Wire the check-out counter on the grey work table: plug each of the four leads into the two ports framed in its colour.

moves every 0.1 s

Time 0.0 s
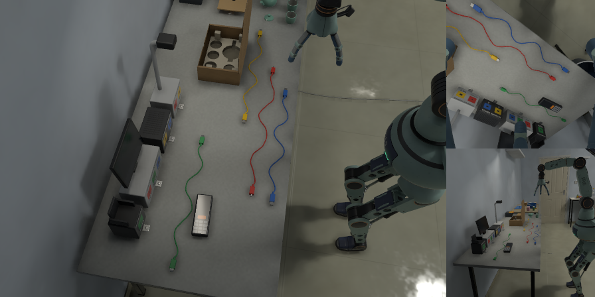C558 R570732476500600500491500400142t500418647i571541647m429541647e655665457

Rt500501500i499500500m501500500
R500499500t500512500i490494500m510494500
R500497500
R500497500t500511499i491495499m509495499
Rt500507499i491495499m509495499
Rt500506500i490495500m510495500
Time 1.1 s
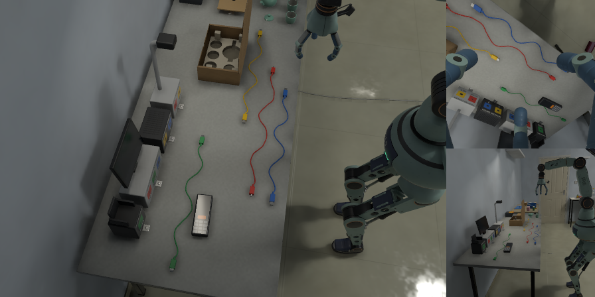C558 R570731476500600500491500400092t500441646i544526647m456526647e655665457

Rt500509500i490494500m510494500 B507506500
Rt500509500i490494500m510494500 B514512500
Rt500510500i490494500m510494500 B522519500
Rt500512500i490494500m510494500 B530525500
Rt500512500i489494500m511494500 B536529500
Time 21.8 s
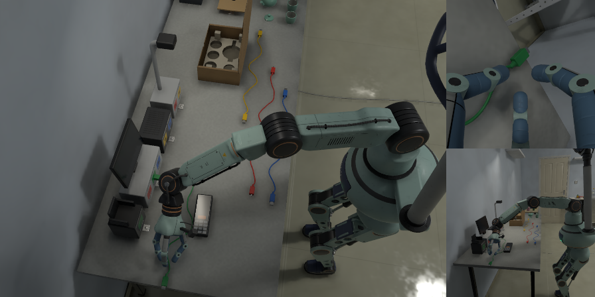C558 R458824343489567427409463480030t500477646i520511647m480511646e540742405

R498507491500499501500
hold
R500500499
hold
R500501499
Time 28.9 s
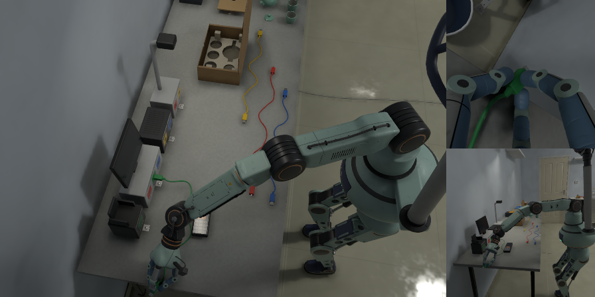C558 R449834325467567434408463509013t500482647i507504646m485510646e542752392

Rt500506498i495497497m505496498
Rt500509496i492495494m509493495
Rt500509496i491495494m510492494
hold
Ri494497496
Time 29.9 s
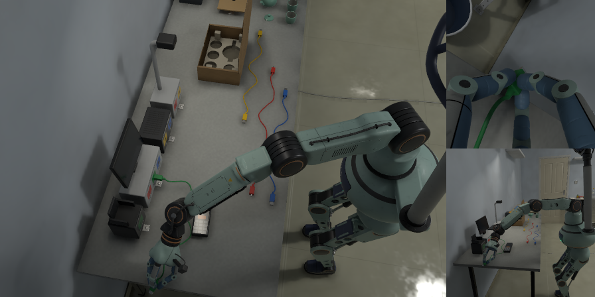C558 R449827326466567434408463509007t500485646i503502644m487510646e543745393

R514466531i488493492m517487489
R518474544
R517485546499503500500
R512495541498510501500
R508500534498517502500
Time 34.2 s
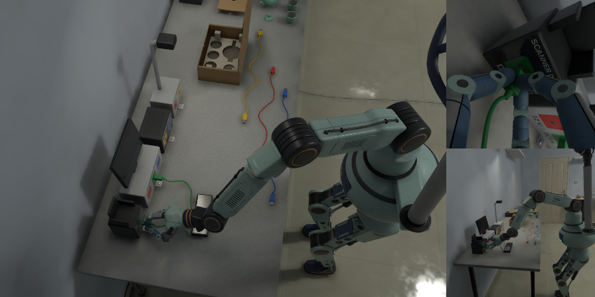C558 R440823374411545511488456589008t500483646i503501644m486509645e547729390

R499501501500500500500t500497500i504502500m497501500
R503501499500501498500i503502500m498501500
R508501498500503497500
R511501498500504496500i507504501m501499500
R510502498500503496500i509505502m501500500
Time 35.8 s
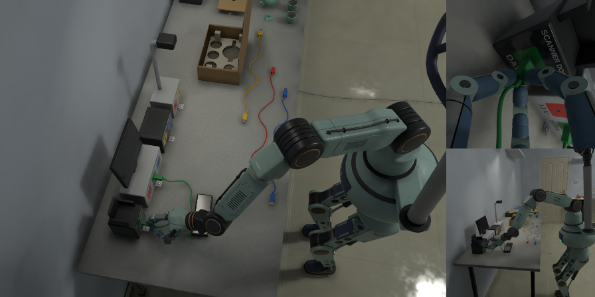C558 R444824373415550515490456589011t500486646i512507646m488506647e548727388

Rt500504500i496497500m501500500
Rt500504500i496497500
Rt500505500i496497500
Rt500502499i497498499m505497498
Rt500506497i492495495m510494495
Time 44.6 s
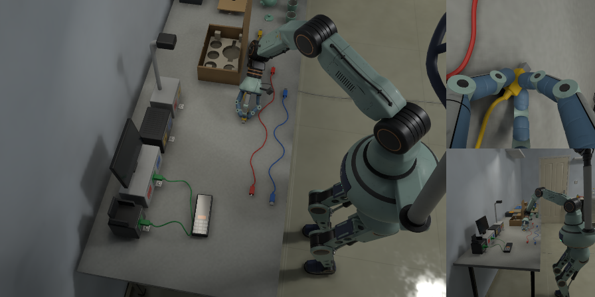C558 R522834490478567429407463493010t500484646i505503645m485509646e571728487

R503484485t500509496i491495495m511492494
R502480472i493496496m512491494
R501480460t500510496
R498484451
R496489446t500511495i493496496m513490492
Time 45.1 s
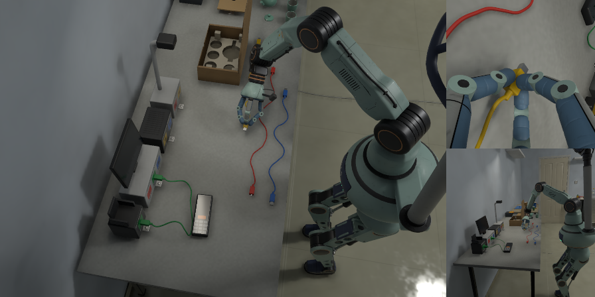C558 R523825473478567429407463494007t500485646i502501644m486509646e570713477

R494493444t500510495i495497497m511491493
R493496445t500511494i493496496m513489492
R492498445i495497496m512490492
R492498445t500510495i496497497m511490493
R493498445t500511494i494496496m513489491
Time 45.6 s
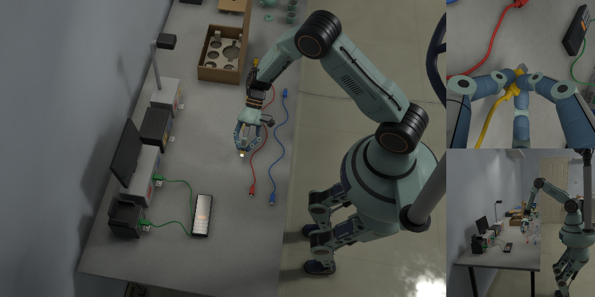C558 R519822442478567429407463493007t500485646i502502644m486509646e565704461

R493498444t500513493i492495495m515488490
R492498445t500514493i491494494m517486489
R492498445m516486489
R493498444
R493497445t500513493i494496496m514487490
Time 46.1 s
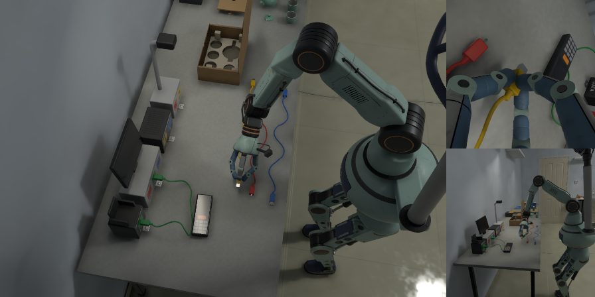C558 R515822414478567429407463493006t500485646i502501644m487509646e560699443

R492497445t500514492i492495495m516486489
R491498444499501501500
R489497445498507501500i492496495
R483495449498514501500
R470493465497519502500
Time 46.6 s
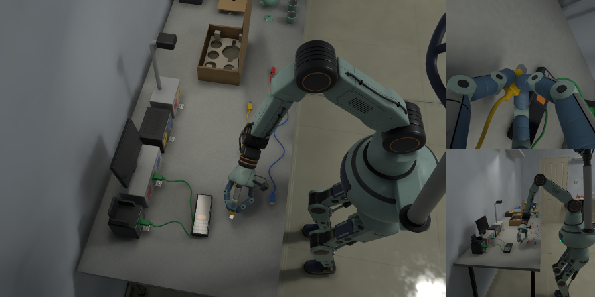C558 R510820384473566430407462500006t500485645i502501644m487509646e558697424

R460492485497523502500
R461493513497524502500t499515492i493496496m516485488
R468495536496524503500
R477499550497525504500
R485501555498525504500
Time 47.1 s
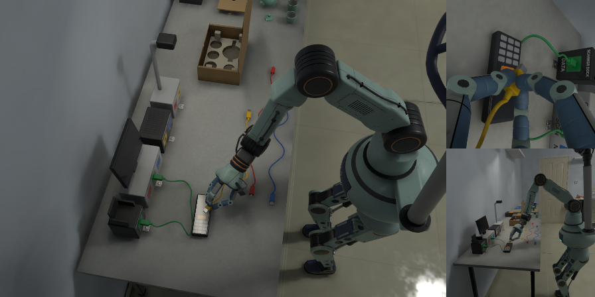C558 R491817388444561444417460540006t500485645i502501644m486509646e558698424

R490502556498524503500
R491502557498525503500t499515492i494497497m516484488
R491502557498525504500
R492502557499525504500
R492503555500524504500
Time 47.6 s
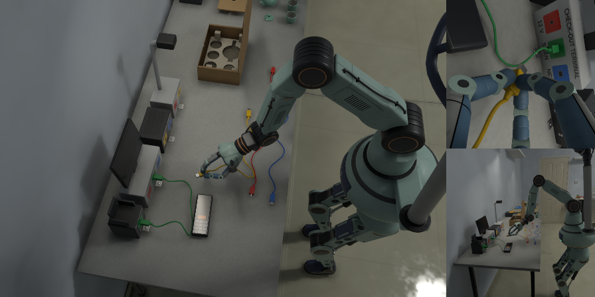C558 R485818421420555476449459575006t500485646i502501644m486508646e557700432

R490503555500525504500
R485503555500525504500
R480504551500523504500
R470507540501518503500
R463508528501512502500t499516491i495497497m516484487
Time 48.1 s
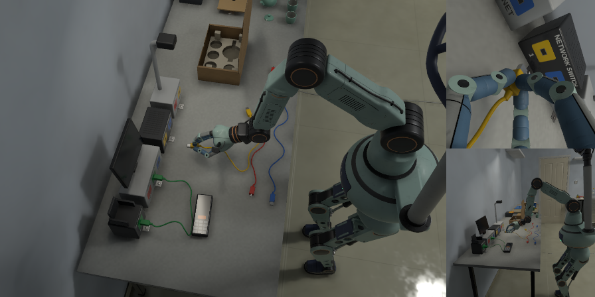C558 R475820448413549510485457589006t500485646i502501644m486508646e554706436

R466507516
R475505509500502501500
R487502504t499515492
Rt499513493i498498498m513485489
Rt499511495i499499499m511488492
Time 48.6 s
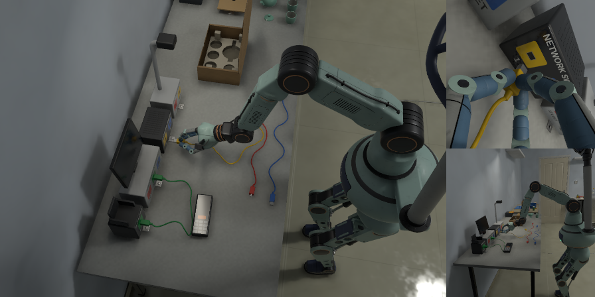C558 R464822453413548514491457590006t500485646i502501644m486508645e550712437

Rt499511495
R499500501t499512494m512487491
R498500501501501500500t499512493
R494501501501503499500
R490501502500504498500
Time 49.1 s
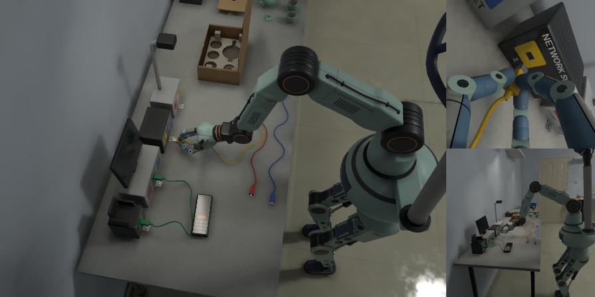C558 R462822454414548516492456589007t500485646i502501644m486508645e550712436

R487501502500504498500
R486500502500504498500
R490500501
R493499501
R495500501
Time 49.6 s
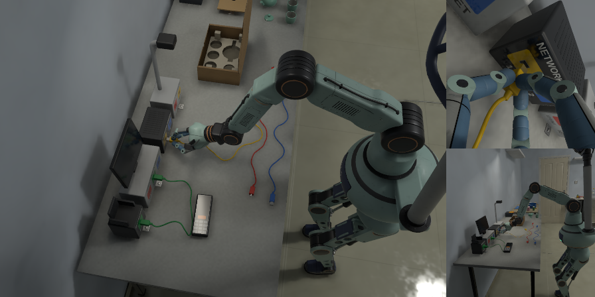C558 R457823454416551521496456590007t500485645i502501644m486508645e549714434

R495500501
R495500501
R494500502500499500500
R495500502
R495500501500499499500
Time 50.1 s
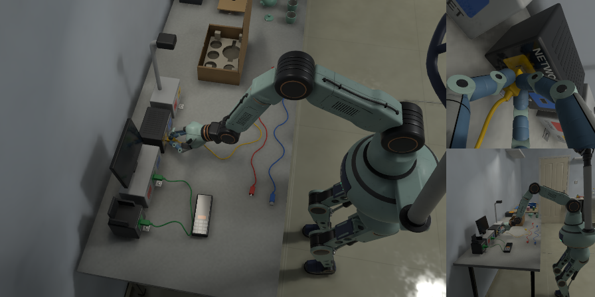C558 R454823455416551520495457590007t500485645i503501644m486508645e548715435

R494500501500499500500t499513494i497499499m514486491
R494500502500499501500t499515493i496498498m515485489
Rt499516492i494497497m517485488
R495500501t499516492i495498497
Rt499516492
Rt499516492i496498498m516485488
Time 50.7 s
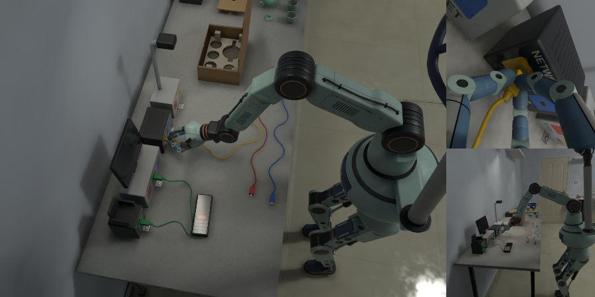C558 R453823455416551519494457590006t500485645i502500644m486508645e548715435

hold
R495500501500499500500
R494500501
R493501502
R493501502500500501500
hold
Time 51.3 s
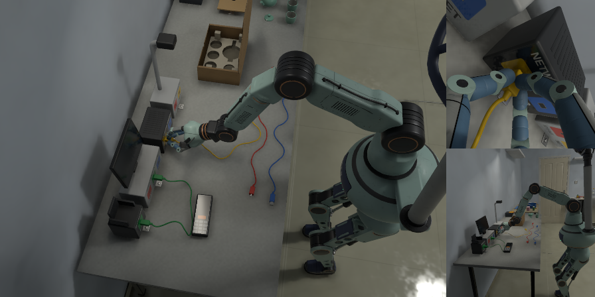C558 R452823455416551518493457590006t500484645i502500644m486507645e548716436

hold
hold
R498500501t499516492
R500500500t499516492
R501500500t499516492
R502500500t499516492
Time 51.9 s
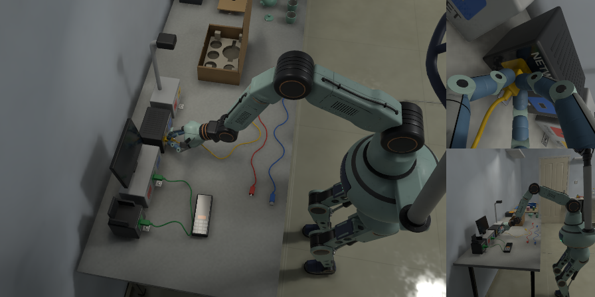C558 R453823455416551518493457590007t500484646i502500644m486508645e548716436

Rt499514493i497499498m514486490
Rt499512494i498500499m512488492
Rt499513493i497499498m514487490
Rt499516491i495498497m516485488
Rt499513494m513489492
Rt500504498i499499499m504496497
Rt500499500i501501500m499500500
Rt500497500i503502500m497501500
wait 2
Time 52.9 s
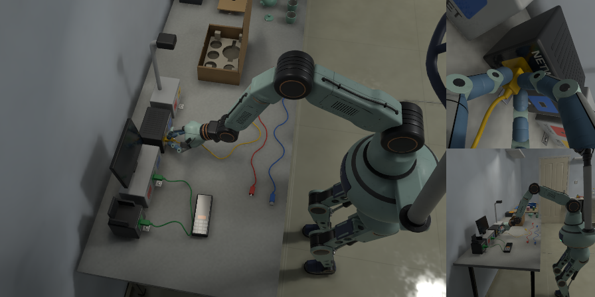C558 R453823455416551518493457590013t500481646i505502644m484509645e548716436

R502499499t500495500i507504501m496502500
R509494498t500494500i513508502m498501501
R519488497500501500500i513508502m498501501
R531482500500506499500t500500501m499501501
R540477503500512498500i505503501
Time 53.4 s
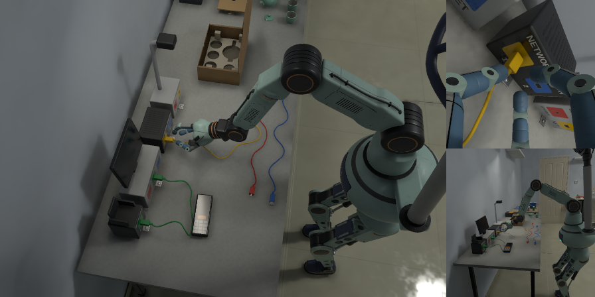C558 R463817455418552523498457590028t500476646i518510646m481511646e552708434

R544473508499519497500
R546473513499524497500
R547476516498526496500
R548480518498527496500
R548488519498527496500
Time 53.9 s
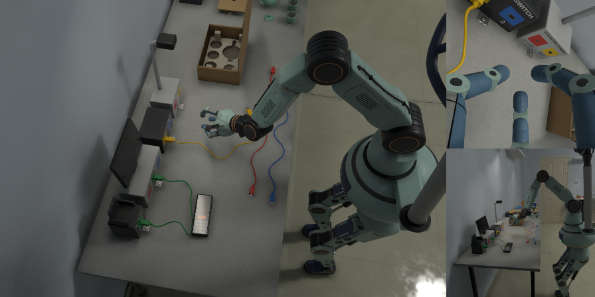C558 R489804464438557553534459584029t500477647i519511646m481511646e564691427

R549497521497527496500
R548507521497527497500
R546517520497527497500
R545524520497527497500
R543529520496526498500
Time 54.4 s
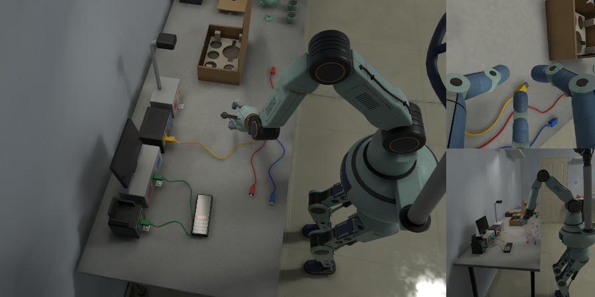C558 R515812475471564572568461562029t500477647i519511646m481511646e565690427

R537530521497524499500
R531531522497520499500
R519526520498512499500
R508518517
R502509510500501500500
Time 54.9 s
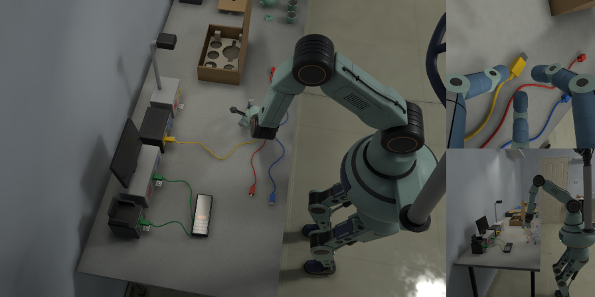C558 R527825486490567574581462545029t500477647i519511646m481511646e558699434

hold
hold
hold
hold
R502506505500495500500
R505512510500490500500
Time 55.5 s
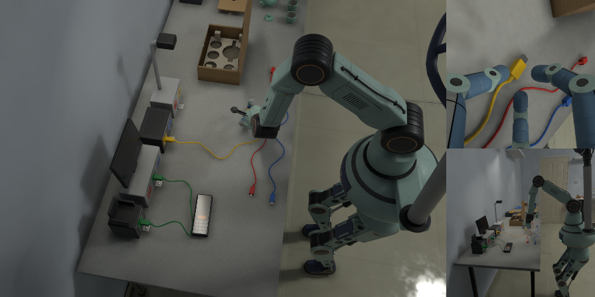C558 R528827487486566573579462549029t500477647i519511646m481511646e557700435

R505516514499488500500
R502517515499489500500
R500514513
R498509509500498500500t500506500i496498500m504498500
R498505505
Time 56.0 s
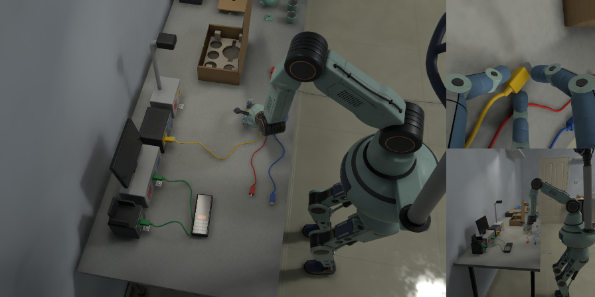C558 R528834493478567571572463558027t500479647i519511647m481511646e555706443

R500502503t500506500i496498500m504498500
R500501501t500505500i496498500m504498500
Rt500500499i496498500m500499500
Rt500499500i496497500m500499500
Ri496497500
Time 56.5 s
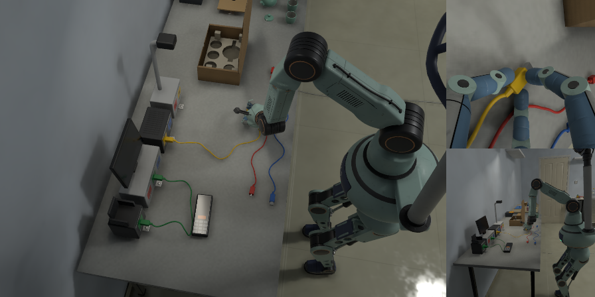C558 R528834494477567571572463558017t500484647i512507647m484510647e555706443

Ri496497500
Ri495498500
Ri495498500
Ri495497500
Ri495497500
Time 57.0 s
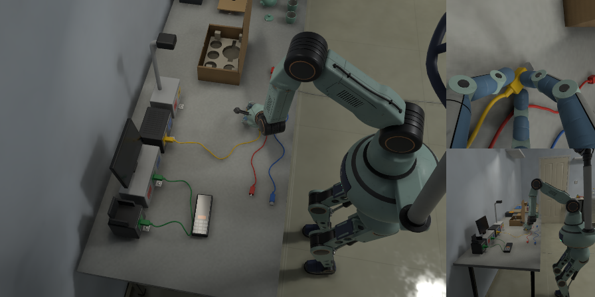C558 R528834494477567571572463558013t500483647i506504647m484510647e555706443

Ri495497500
Rt500504499i496497497m504497498
Rt500507497i492495494m509494496
R500500500
Rt500506497
Rt500507497i492496495m509494495
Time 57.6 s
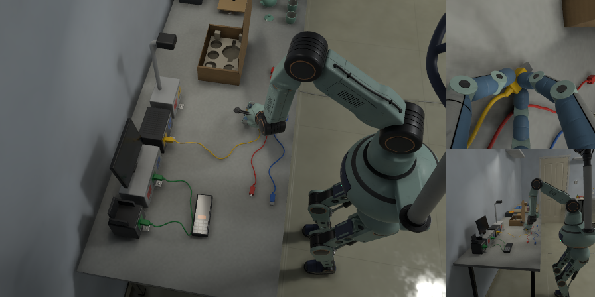C558 R528834494477567571572463558009t500485646i504502646m485509647e555706443

Rt500508496i492495495m510493494
R500500500t500509496i491495494m511492494
hold
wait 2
Rt500508496i493496496
Rt500504498i496498498m505496497
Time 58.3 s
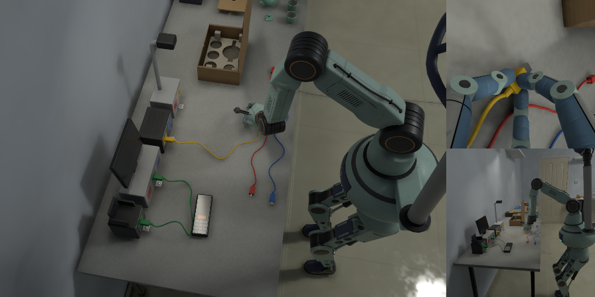C558 R528833494477567571572463558008t500485646i503502645m485509647e556706443

Rt500499500i501500500m499500500
Rt500498500i502501500m498501500
Rt500496500i504502500m496502500
Rt500492500i515509501m493504500
Rm494503500
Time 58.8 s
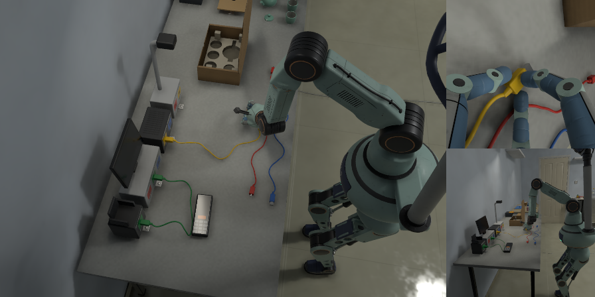C558 R528834494477567571572463558022t500479646i511506646m480512647e555706443

Rt500497500m499500500
hold
R501498497t500499501
R502495493
R504489488i501501500
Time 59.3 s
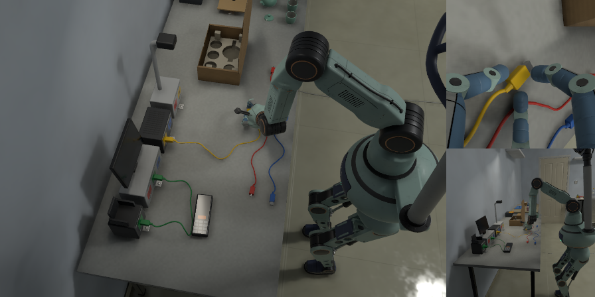C558 R528833492477567571572463559029t500477647i519511646m480512647e556705442

R506485484
R506485483
R504488487
R502492492
hold
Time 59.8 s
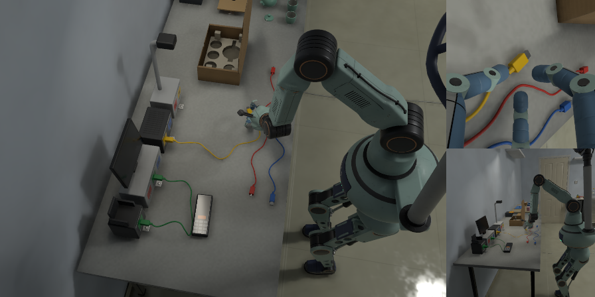C558 R531826485477567571572463559030t500477647i520512646m480512647e559698436

hold
R499501501
R498505506
R497510512500501500500
R496514516500502500500
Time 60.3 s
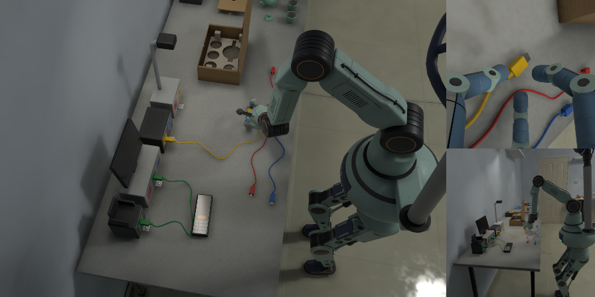C558 R530828488478567571572463558030t500477647i520512646m480512647e558700438

R495516517500502501500
R495513515
R497509510t500506499i496498500m504497500
R499505505
R499502502t500505500m505497500
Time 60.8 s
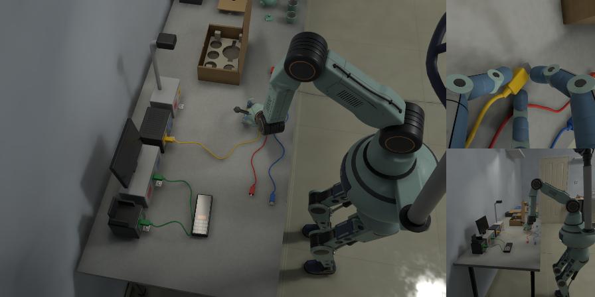C558 R528834494479567571574463557022t500482646i517510646m483510647e555706443

Rt500504500i496498500m505497500
Rt500504500i496498500m502499500
Rt500499500i496497500m500500499
Ri496497500
Ri496497500
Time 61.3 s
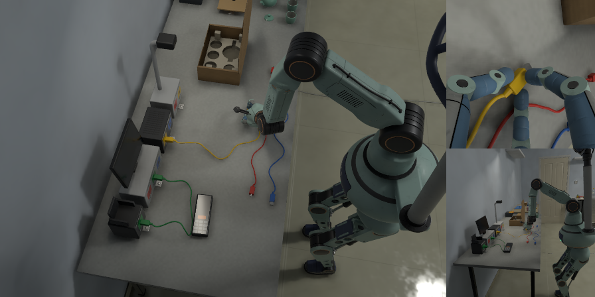C558 R528834495479567571574463557017t500483647i512507647m484510647e555707443

Ri496498500
Ri496498500
Ri496498500
Ri496497500
Ri496497500
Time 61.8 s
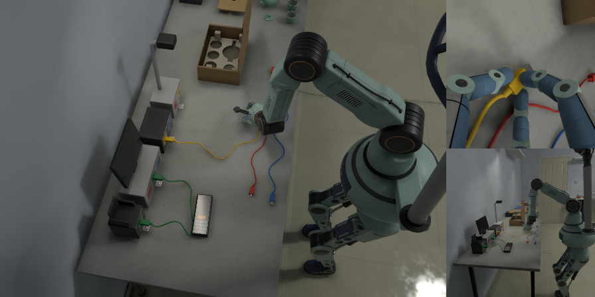C558 R528834495479567571574463557013t500482646i506504647m484510647e555706443

Rt500503499i497498498m503497499
Rt500505498i495497496m507496497
Rm507496497
Rt500506498i494496496m508495497
Ri494497497
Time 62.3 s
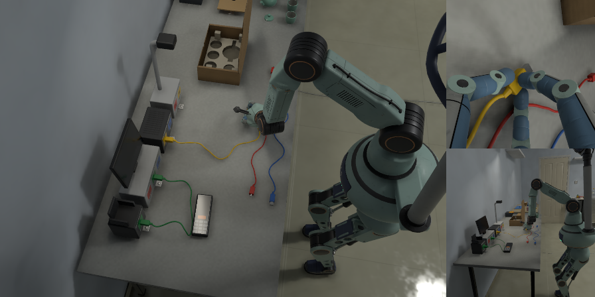C558 R528834495479567571574463557010t500484646i505503645m485509646e555706443

hold
Rt500506497i494497496m508494495
Rt500507497i493496496m509493495
Rt500508496i492496495m510493494
hold
